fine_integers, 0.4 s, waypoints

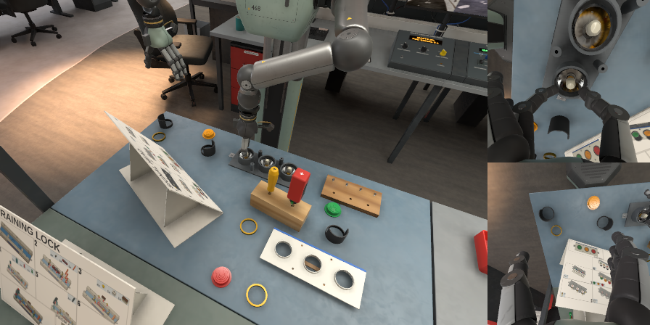R 442 -276 317, 0 0 -100, 0 100 0, 126, tips 0 -75 145, 23 74 147, 0 74 147, -23 74 147. L 443 62 70, -1 -2 -100, 97 26 -1, 32, tips 0 25 145, 23 -98 133, 0 -24 147, -23 -95 135. Base. Camera 1103 356 759, -62 -28 -73, -44 90 2
44206,-27581,31731,-1,-31410,-43,12610,0,-7531,14509,2303,7366,14673,0,7365,14673,-2303,7365,14673,44272,6211,7036,19086,24869,-330,3167,0,2544,14491,2303,-9786,13282,0,-2393,14679,-2303,-9537,13484,0,0,0

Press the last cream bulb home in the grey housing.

44198,-27602,31725,-2,-31419,-23,12610,0,-7528,14510,2303,7360,14675,0,7360,14675,-2303,7360,14675,42259,5688,7331,19090,24881,-328,3232,0,2591,14512,2303,-10281,12907,0,-2368,14690,-2303,-10275,12885,2,-1,1
